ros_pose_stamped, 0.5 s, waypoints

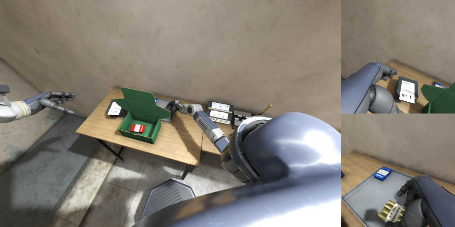R 567 -229 48, 26 62 -74, 93 -38 0, 38, tips 15 10 124, 15 83 125, 6 43 74, -10 40 66, -22 39 59. L 619 229 293, 0 -75 -67, -100 0 0, 96, tips 15 12 123, 21 -106 124, 4 -106 125, -13 -107 122, -28 -104 102. Base. Camera 101 -32 686, 54 -26 -80, -43 -90 0
right_pose: {position: {x: 0.5669, y: -0.2287, z: 0.0475}, orientation: {x: -0.775, y: -0.520, z: -0.299, w: 0.200}}
right_gripper: {position: 0.0383}
right_thumb: {thumb_x: 0.0152, thumb_y: 0.0101, thumb_z: 0.1244}
right_index: {index_x: 0.0150, index_y: 0.0834, index_z: 0.1253}
right_middle: {middle_x: 0.0061, middle_y: 0.0434, middle_z: 0.0739}
right_ring: {ring_x: -0.0100, ring_y: 0.0401, ring_z: 0.0658}
right_little: {little_x: -0.0217, little_y: 0.0389, little_z: 0.0594}
left_pose: {position: {x: 0.6187, y: 0.2290, z: 0.2932}, orientation: {x: 0.645, y: -0.646, z: 0.287, w: 0.290}}
left_gripper: {position: 0.0960}
left_thumb: {thumb_x: 0.0150, thumb_y: 0.0120, thumb_z: 0.1231}
left_index: {index_x: 0.0211, index_y: -0.1057, index_z: 0.1242}
left_middle: {middle_x: 0.0040, middle_y: -0.1062, middle_z: 0.1253}
left_ring: {ring_x: -0.0125, ring_y: -0.1069, ring_z: 0.1215}
left_little: {little_x: -0.0281, little_y: -0.1044, little_z: 0.1022}
base: {forward: 0.0000, left: 0.0000, turn_left: 0.000}

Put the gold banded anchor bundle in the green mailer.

right_pose: {position: {x: 0.5677, y: -0.2270, z: 0.0469}, orientation: {x: -0.775, y: -0.520, z: -0.298, w: 0.200}}
right_gripper: {position: 0.0385}
right_thumb: {thumb_x: 0.0152, thumb_y: 0.0097, thumb_z: 0.1244}
right_index: {index_x: 0.0150, index_y: 0.0836, index_z: 0.1253}
right_middle: {middle_x: 0.0061, middle_y: 0.0435, middle_z: 0.0737}
right_ring: {ring_x: -0.0100, ring_y: 0.0401, ring_z: 0.0656}
right_little: {little_x: -0.0214, little_y: 0.0389, little_z: 0.0594}
left_pose: {position: {x: 0.6189, y: 0.2288, z: 0.2931}, orientation: {x: 0.645, y: -0.646, z: 0.287, w: 0.290}}
